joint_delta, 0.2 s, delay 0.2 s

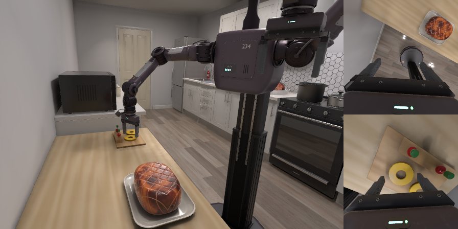R joints 82 78 -124 81 -48 4 82, 361 -539 48, 0 0 -100, 23 -97 0, 91. L joints -16 140 33 110 -78 47 137, 427 281 478, 0 0 -100, 0 -100 0, 110. Torso joints 843. Base. Camera 965 433 490, -68 -69 -27, -72 69 3

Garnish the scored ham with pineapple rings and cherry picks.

R469476497474532511508500 B500500500
